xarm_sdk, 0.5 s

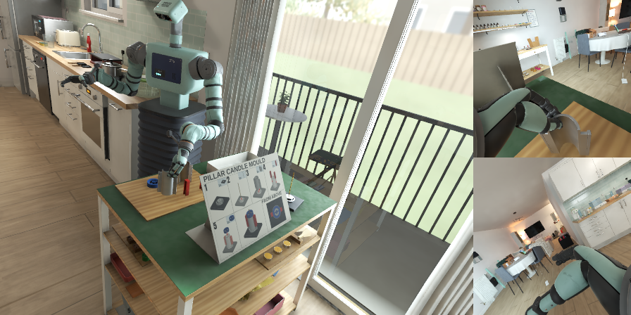R 372 -326 329, 72 66 -20, 68 -73 2, 81, tips 13 -10 103, 18 89 104, 3 90 105. L 532 355 132, 38 -35 -85, -68 -74 0, 0, tips 12 -34 105, 20 -46 106, 5 -46 106. Base. Camera 1422 911 723, -87 -28 -42, -37 92 16
right.set_servo_cartesian([371.5, -325.9, 329.0, 173.0, -78.1, 49.5])
right.set_gripper_position(850)
right.move_thumb(12.6, -10.3, 103.3)
right.move_index(17.8, 89.0, 104.3)
right.move_middle(3.4, 89.6, 105.3)
left.set_servo_cartesian([532.3, 355.0, 132.2, 179.9, -31.3, -42.6])
left.set_gripper_position(0)
left.move_thumb(12.4, -34.1, 105.1)
left.move_index(19.8, -45.7, 105.8)
left.move_middle(4.9, -46.1, 106.3)
base.move(0.0, 0.0, 0.0)

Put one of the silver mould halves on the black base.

right.set_servo_cartesian([371.1, -325.0, 329.4, 173.0, -78.2, 49.6])
left.set_servo_cartesian([484.9, 459.3, 152.9, 178.3, -31.2, -31.1])
left.move_thumb(12.9, -41.6, 102.8)
left.move_index(19.1, -42.7, 104.8)
left.move_middle(4.7, -42.2, 104.6)
base.move(0.0, 0.1, 0.0)
